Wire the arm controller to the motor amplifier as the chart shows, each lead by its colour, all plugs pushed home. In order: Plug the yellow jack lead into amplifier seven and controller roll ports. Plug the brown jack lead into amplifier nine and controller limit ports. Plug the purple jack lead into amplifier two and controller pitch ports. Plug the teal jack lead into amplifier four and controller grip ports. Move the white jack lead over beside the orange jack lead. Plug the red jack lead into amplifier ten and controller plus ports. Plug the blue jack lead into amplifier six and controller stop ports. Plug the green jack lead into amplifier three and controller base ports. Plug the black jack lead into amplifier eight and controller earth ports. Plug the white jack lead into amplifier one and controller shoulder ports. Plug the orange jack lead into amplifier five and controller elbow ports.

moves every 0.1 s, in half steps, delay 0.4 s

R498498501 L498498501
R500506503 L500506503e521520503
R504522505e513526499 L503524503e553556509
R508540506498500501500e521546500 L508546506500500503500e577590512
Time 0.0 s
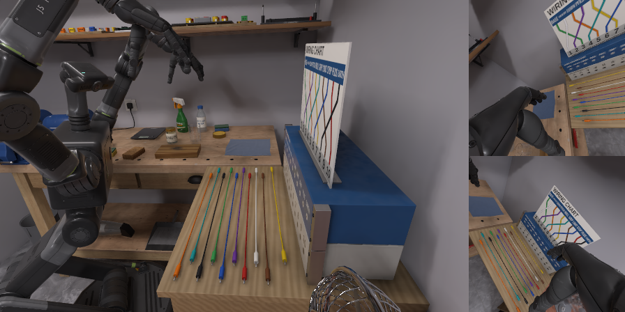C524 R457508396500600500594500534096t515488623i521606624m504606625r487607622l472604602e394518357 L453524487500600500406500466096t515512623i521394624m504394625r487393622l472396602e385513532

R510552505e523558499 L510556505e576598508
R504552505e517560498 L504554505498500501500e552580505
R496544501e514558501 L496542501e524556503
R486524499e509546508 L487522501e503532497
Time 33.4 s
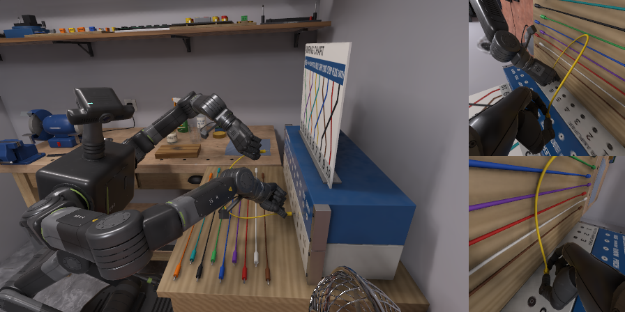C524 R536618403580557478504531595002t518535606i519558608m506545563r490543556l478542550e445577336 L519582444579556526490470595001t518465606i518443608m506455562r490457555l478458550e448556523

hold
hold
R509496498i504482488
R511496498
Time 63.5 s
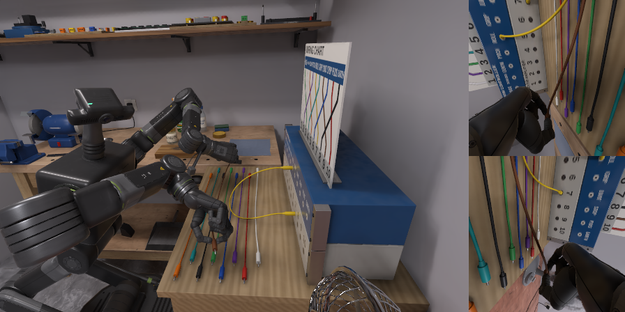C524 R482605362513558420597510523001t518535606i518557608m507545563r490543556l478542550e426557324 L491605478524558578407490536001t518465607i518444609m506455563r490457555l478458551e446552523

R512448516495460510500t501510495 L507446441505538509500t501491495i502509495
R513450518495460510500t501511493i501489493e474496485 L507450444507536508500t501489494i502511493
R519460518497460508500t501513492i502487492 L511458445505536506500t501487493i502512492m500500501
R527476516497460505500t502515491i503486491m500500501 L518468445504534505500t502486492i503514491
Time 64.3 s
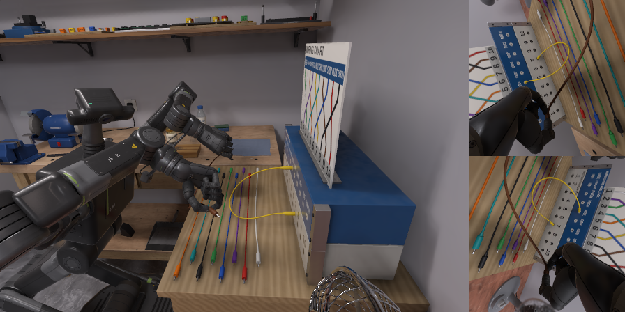C524 R485586369544557431571525566001t518535606i519557608m507545562r490543555l478542550e414555317 L491586457552557564437475573001t517465607i523444609m506454562r490457555l478458551e441545521

R544508514497460500500 L532492446503528500500e519510476
R544510514498458501500 L532490446501528502500e517510477
R546510513498458501500 L532490446500530500500e519512476
R546508513498460501500 L532492448500530500500e519514476
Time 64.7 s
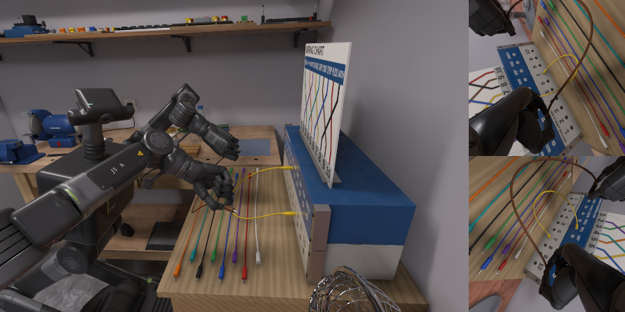C524 R494588372561557444549528582001t518535606i518557608m507545563r490543555l478542550e414560314 L498583445563556554453472584001t518465607i518444609m506454563r490457555l478458551e444546517

R547516515498462501500 L532494451503528500500
R547532515498468501500 L532494454503524500500
R550552512499478498500e529524509 L530496458500520500500
R550572512499488498500t502514492i503487492e532524512 L528500465499514498500
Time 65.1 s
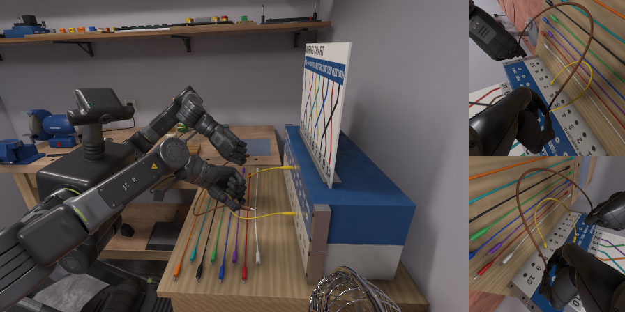C524 R504590375573557463524530592001t518535606i518557608m507545563r490543555l478542550e416565313 L506582433572556541471471591001t518465607i518444609m506454563r490457555l478458551e448548512

R552584511t501509495i502491495m500500499 L523502472499510498500
R550582509t501510494i502490494 L519502479500508500500t502487492i503513492m500500499
R548568506t501512493i502489493 L512500487500506500500t501491495i502508495
R542550503t501513492i502488492 L506500495
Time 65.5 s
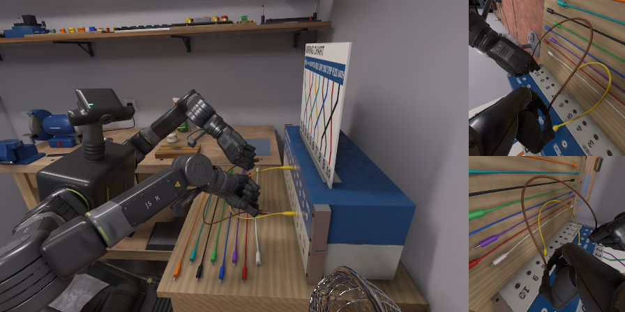C524 R514598378579557477506531595001t518535606i518557608m507545563r490543555l478542550e421570314 L513582423577556530485469594001t518465607i518444609m506454563r490457555l478458551e452551506

R533532501t501512493i502488493 L500498500499502498500
R521520500t501507496i500493496
R511508501t502506497
hold
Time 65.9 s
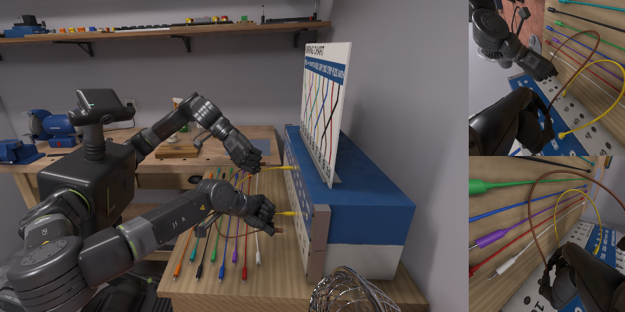C524 R525613380579557477505531595001t518535606i518557608m507545562r490543555l478542550e428576317 L517582419578556527490469595001t518465607i519444609m506454562r490457555l478458551e454553502

hold
Rm500500501
Ri501494497
hold
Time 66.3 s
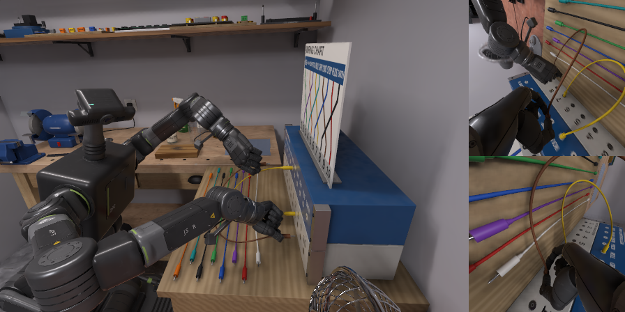C524 R529618379579557477505531595001t517535606i520557608m507545562r490543555l478542550e432579319 L517582419579556526490469595001t518465607i519444609m506454562r490457555l478458551e454554502

hold
hold
L498498504
hold
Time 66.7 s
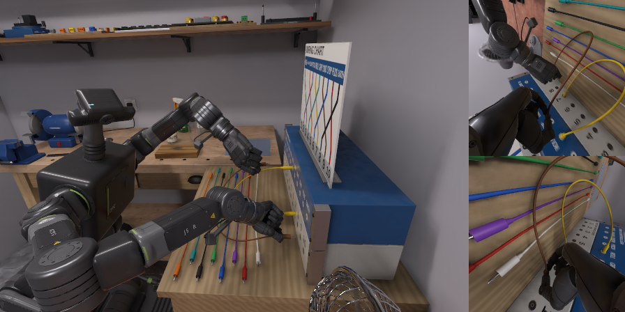C524 R529618379579557478505531595002t518535606i518557608m507545563r490543555l478542550e432579319 L517582419579556526490469595001t518465607i519444609m506454562r490457555l478458551e454554502

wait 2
R506498500501500502500
R513498499500500503500
R514498501t501506497i501495497
R511498501e509496511
R508496501
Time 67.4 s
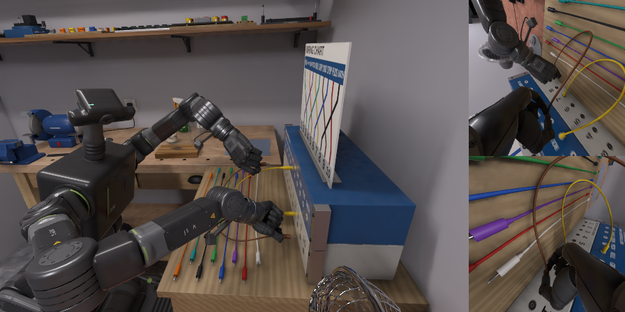C524 R529618379579557478505531595002t518535606i518557608m507545563r490543555l478542550e432579319 L517582419579556526490469595001t518465607i519444609m506454562r490457555l478458551e454554502

R507496502
hold
hold
hold
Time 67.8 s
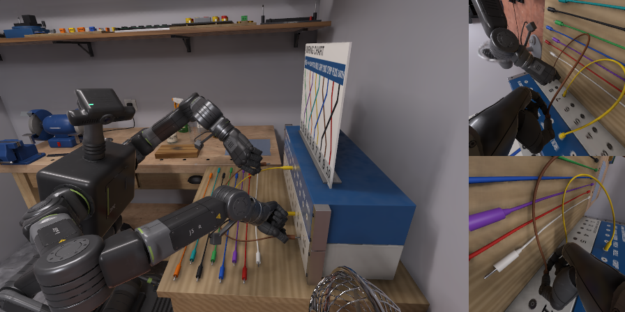C524 R532618379578558478504531595002t518535606i518557608m507545563r490543555l478542550e433579321 L517582419579556526490469595001t518465607i519444609m506454562r490457555l478458551e454554502

Rt501507497i501494497
Rt501508496i502493496
R500498500t501506498i501495498
R503498500 Lt502491495m500500501
R503498500
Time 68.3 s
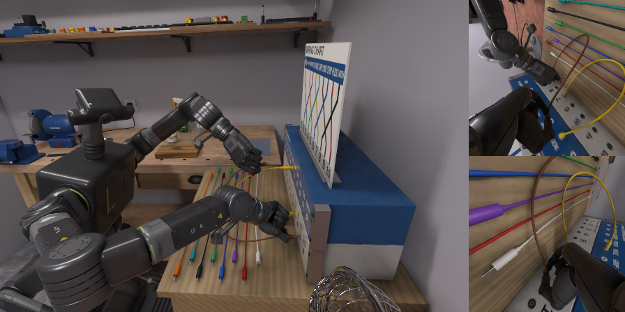C524 R533618379578558478504531595002t518535606i518557608m507545563r490543555l478542550e434578322 L517582419579556526490469595001t518465607i519444609m506454562r490457555l478458551e454553502

Rt500507497i501494497
Rt500508496i501492496
Rt500509495i501491495
Rt501511494i502490494
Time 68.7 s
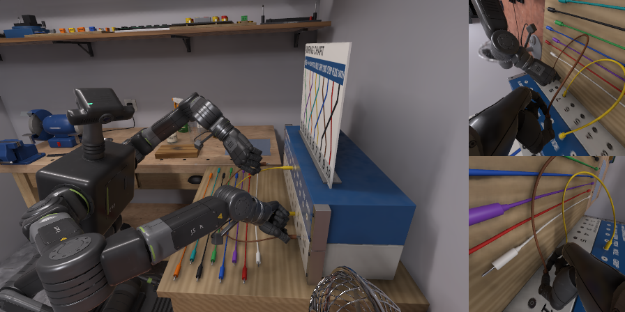C524 R533618379579558478504531595002t519535606i519557608m507545563r490543555l478542550e434579322 L517582419579556526490469595001t518465607i519444609m506454562r490457555l478458551e454553502

R503496500t501514492i503487492r500500501
R508496501t502519488i504482488
R513496499t502520487i504481487
R513496499t502521487
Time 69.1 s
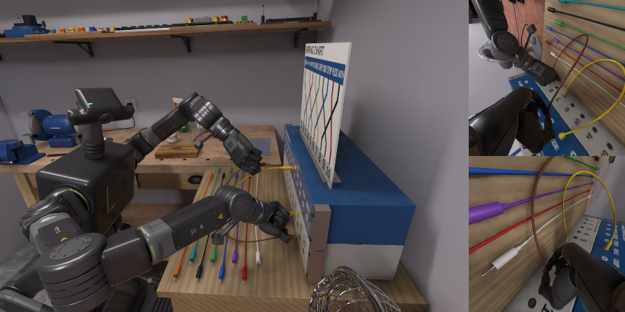C524 R533618379578558478504531595001t519535606i518557608m507545563r490543555l478542550e434579322 L517582419579556526490469595001t518465607i519444609m506454563r490457555l478458551e454553502

Ri504480487
hold
hold
R510496499
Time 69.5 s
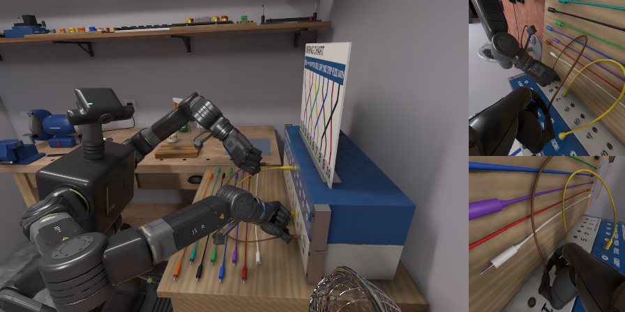C524 R534618379578558478504531595001t519535606i519557608m507545563r490543556l478542550e435579322 L517582419579556526490469595001t518465607i519444609m506454563r490457555l478458551e454553502

R511496498
R511496498
R511496498
hold
hold
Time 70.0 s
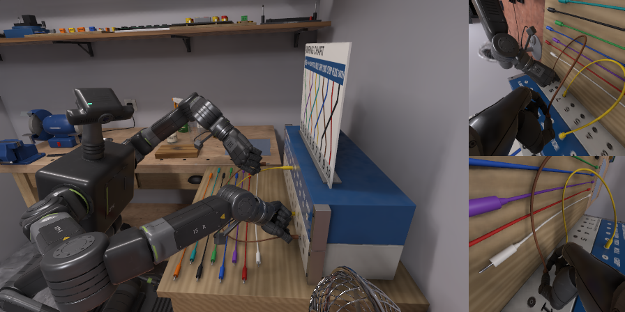C524 R534618379578558478504531595001t519535606i519557608m507545563r490543556l478542551e435579323 L517582419579556526490469595001t518465607i519444609m506454563r490457555l478458551e454554502

hold
hold
R509498498
R514498498
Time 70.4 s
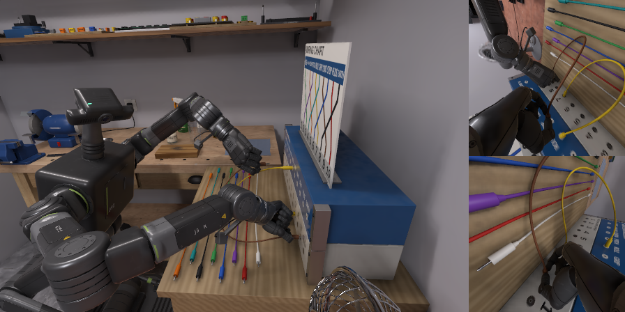C524 R535617379578558478504531595001t519536606i519557608m507545563r490543556l478542551e436579323 L517582419579556526490470595001t518465607i519444609m506454563r490457555l478458551e454554502

hold
hold
R510498496
hold
hold
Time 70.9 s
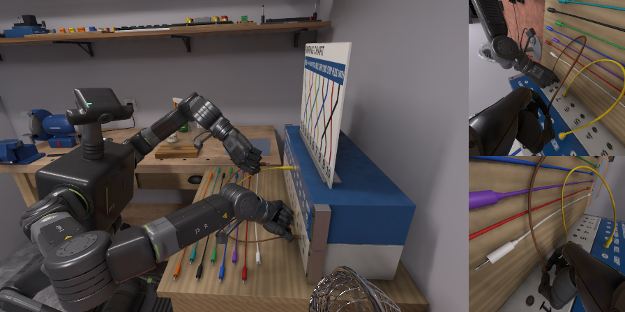C524 R536617379578558478504531595000t519536605i519557608m507545563r490543556l478542551e436579323 L516582419579556526490469595001t518465607i519444609m506454563r490457555l478458551e454554502

R513496497
R515496495
R513496497
Rt500519488i504480486r499500499
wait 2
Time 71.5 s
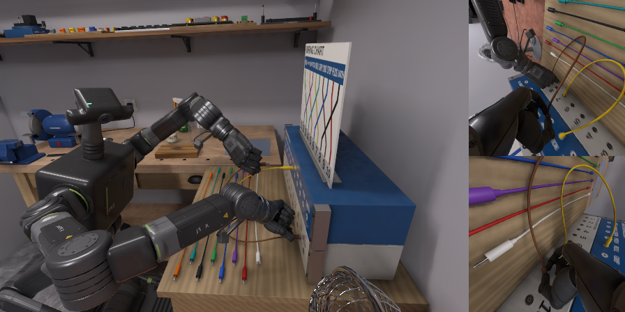C524 R537617379578558478504531595000t519536605i519557608m507545563r490543556l478542551e436579324 L517582419579556526490470595001t518465607i519444609m506454563r490457555l478458551e454554502

R510498496
R513496497
hold
R510498496
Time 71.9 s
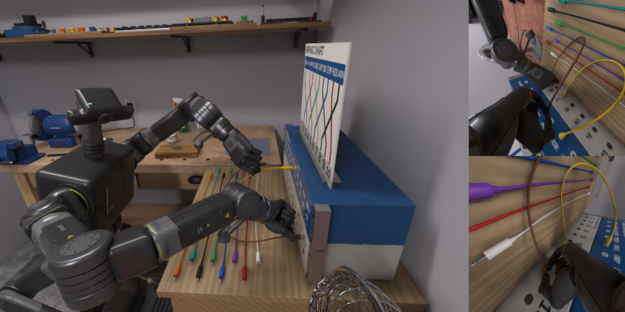C524 R537617379578558478504531595000t519536605i519557608m507545563r489543556l478542550e437579324 L517582419579556526490470595001t518465607i519444609m506454563r490457555l478458551e454554502

R503498497
R497498497
R493496501
R489496502
R489496502
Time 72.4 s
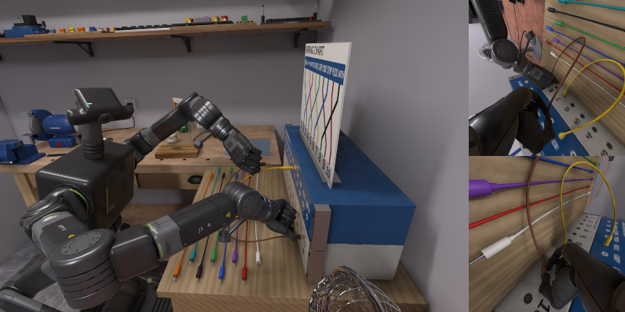C524 R538616379578558478504531595000t518536605i519557608m507545563r489543556l478542550e437579325 L517582419579556526490470595001t518465607i519444609m506454563r490457555l478458551e454554502

Ri505480484
hold
hold
hold
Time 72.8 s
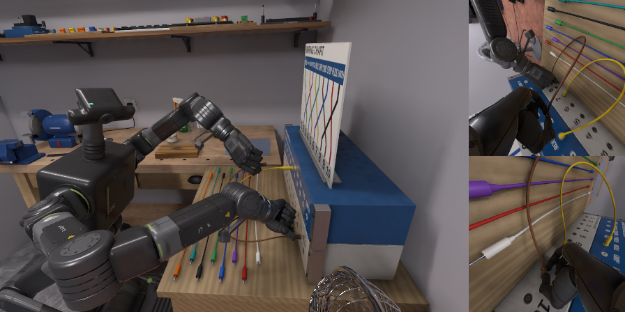C524 R537616379579558478504531595000t518537606i518557609m507545563r489543556l478542550e436579324 L517583419579556526490469595001t518465607i519444609m506454563r490457555l478458551e454554502

R490494504t501510495i502488493
Rt501500500i500499500
R491494502t501499500i500501500
R493496501t501497500i500503500
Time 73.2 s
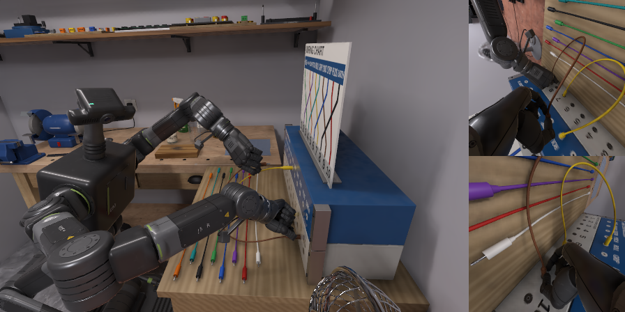C524 R537616379579558477505531595000t517537606i518557609m507545563r489543556l478542550e436579324 L517582419579556526490470595001t518465607i519444609m506454563r490457555l478458551e454553503

Rt500496500i500504500
R497496503t500496500i500504500
R495492504t500492500i499508499m500499505r500499502l500499501
R490488504t500493501m500498507r500498506l501498505
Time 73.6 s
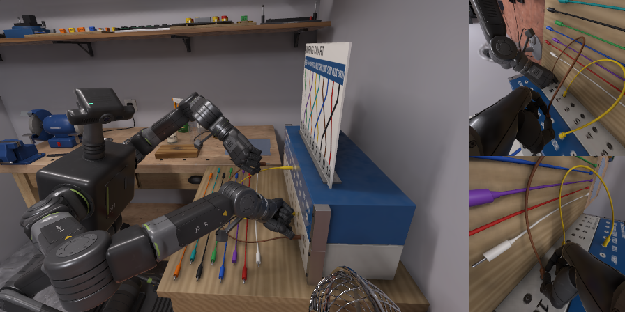C524 R536616379579558477505531595000t517537606i518557609m507545563r489543556l478542550e436579323 L516582419579556526490470595001t518465607i519444609m506454563r490457555l478458551e454553503

R476478503500502500500i499504499m500498508r500498504l501499504 L498496501
R462464502m500500506r500499507l501499506e478474487 L499498498500502500500
R448446498497506500500e467466481 L501498492500504500500
R438434493496510498500m500501502r500499505l501499504e462462480 L501500486500506500500
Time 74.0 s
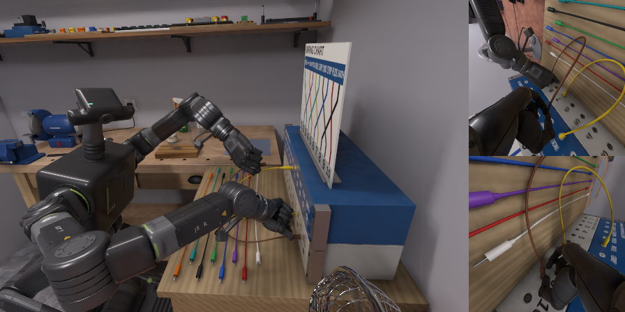C524 R535615379578558477504531595009t517531606i518564608m507544566r490542557l478541551e435578323 L517582419579556526490469595001t518465607i519444609m506454563r490457555l478458551e454553502

R430426489494512500500r500500502l500500502 L506504479500508500500t503491496
R429420485493514498500m500500501r500500501 L507504475500510500500
R427422484493518501500 L507504475498512501500
R430426484494522500500 L506502476498512501500
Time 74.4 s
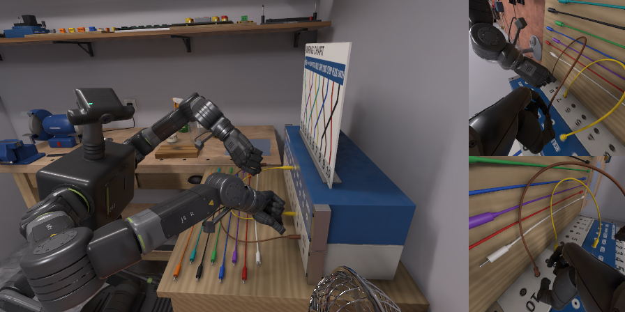C524 R527607378578557475507532595013t517528607i517566608m507544573r490541564l479539558e431574320 L517582418579556525492469595001t518465607i519444609m506454563r490457555l478458551e454554502

R437438486497526500500e466464495 L507502481500510500500
R444452485499532498500e472468498 L506502482500508500500
R449462484502536499500e476472500 L504502483500508500500
R450466482506538498500e479474503 L504502483500508500500
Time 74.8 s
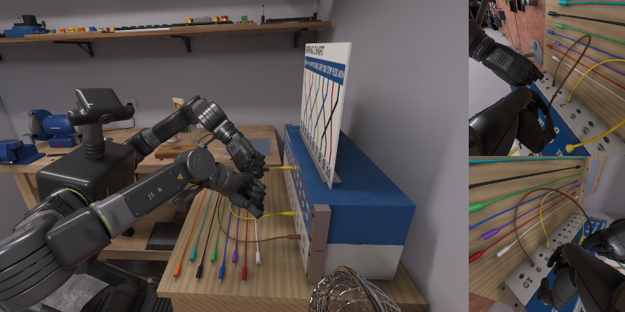C524 R513593374575555464517535592013t517528607i517566608m507544574r490541566l478539559e422567316 L519584412580556519499469595002t520466607i519444609m506454563r490457555l478458551e456556499

R452468484506540498500 L505500485499506498500
R454470484504538499500 L507502486499506498500
R463474487503530497500 L515506490500506500500
R472480492502524499500 L525514492
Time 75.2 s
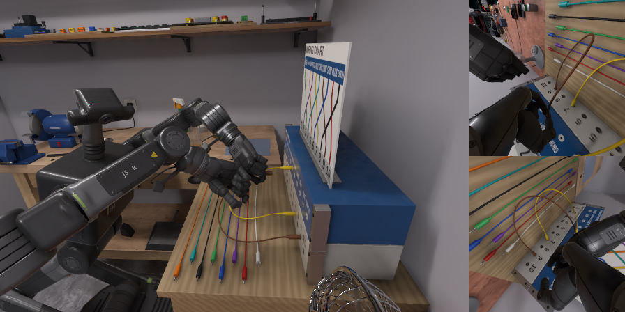C524 R502584370566555449537535586013t517528607i517566608m507544574r490541566l478539559e416561315 L521585408581556515504469595002t520466607i519444609m506454563r490457555l478458551e458558496

R483488496 L534518494
R492494499500506500500 L539522496
L533518498t500491495
L521512500499502498500e505508488
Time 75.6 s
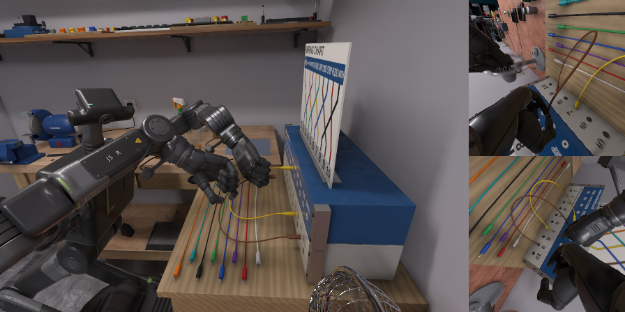C524 R494578366554556437557531576013t517528607i517566608m507544574r490541566l478539559e412556316 L523586405582556511508469595002t520466607i519444609m506454563r490457555l478458551e459560493

Le502502496
L501498504
R498498504
hold
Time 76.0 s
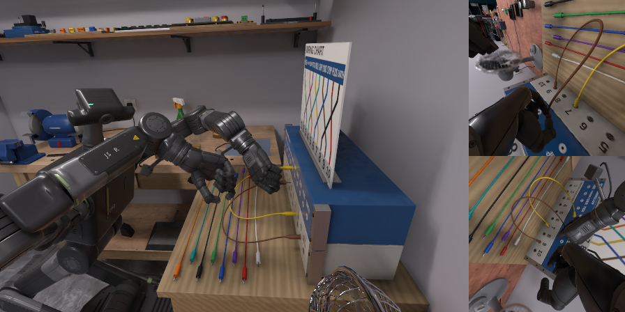C524 R492578365551556435560531574013t517528607i517566608m507544574r490541566l478539559e412555316 L530590404582557511509469595002t520466607i519444609m506454563r490457555l478458551e461564490

L498496501
L501496502
L506498500
L510498499499500498500t500492496i500507496
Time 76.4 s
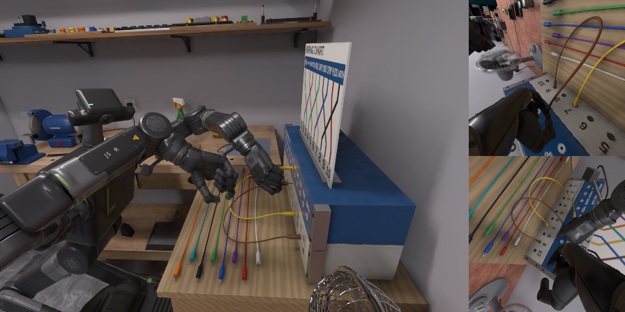C524 R492578365551556435560531574013t517528607i517566608m507544574r490541566l478539559e412555316 L531591404582556510509469595002t519466607i519444609m506454563r490457555l478458551e461564490

L510498499
L508498501
L507498502
L504498502
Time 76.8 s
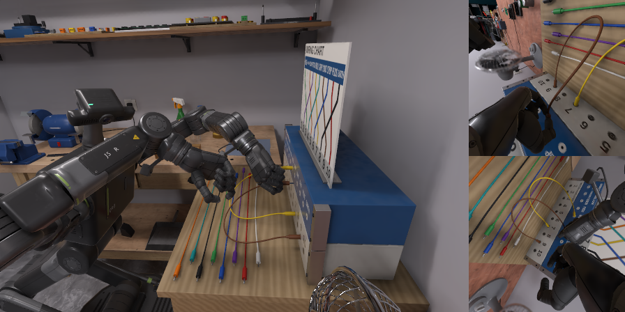C524 R492578365551556435560531574013t517528607i517566608m507544574r490541566l478539559e412555316 L532591404582556510509469595002t519466607i519444609m506454563r490457555l478458551e461564489

hold
hold
L503498503
L504498505
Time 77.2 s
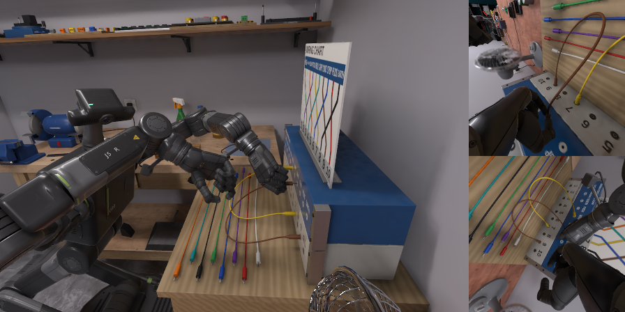C524 R492578365551556435560531574013t517528607i517566608m507544574r490541566l478539559e412555316 L534591403582556510509470595001t519466607i518444608m506454563r490457555l478458551e462565488

hold
Lt501490495i502508496
Lt501489494i502510495
Lt501488493i502511494
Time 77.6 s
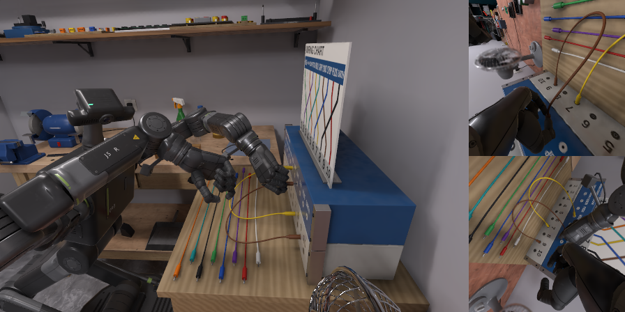C524 R492578365551556435560531574013t517528607i517566608m507544574r490541566l478539559e412555316 L535591403582556510509470595001t519466607i518444608m506454563r490457555l478458551e462566488

Lt501487493i502512493
L505498503t502481488i504517488r500500501l500501500
L512498505t503478486i505520486
L514498507
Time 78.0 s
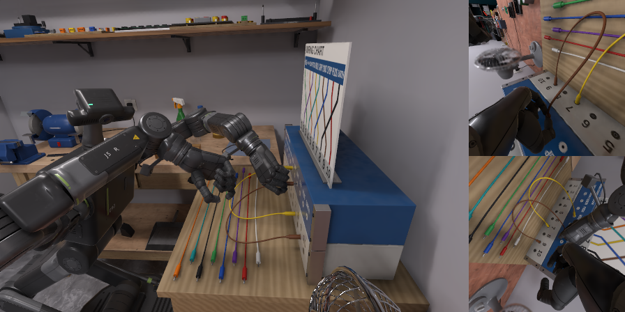C524 R492578365551556435560531574013t517528607i517566608m507544574r490541566l478539559e412555316 L535591403582556510509470595001t519465607i519444608m506454563r490457555l478458551e462566488

L511500506
Lt502478485
hold
hold
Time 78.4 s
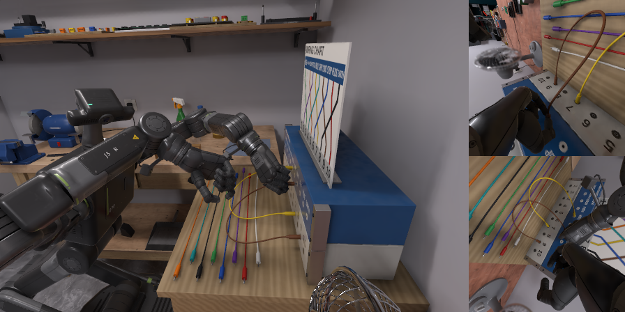C524 R492578365551556435560531574013t517528607i517566608m507544574r490541566l478539559e412555316 L536591403582556510509470595001t519465607i518444608m506454563r490457556l478458551e462566487

L511498506
L514498507
hold
L512500508
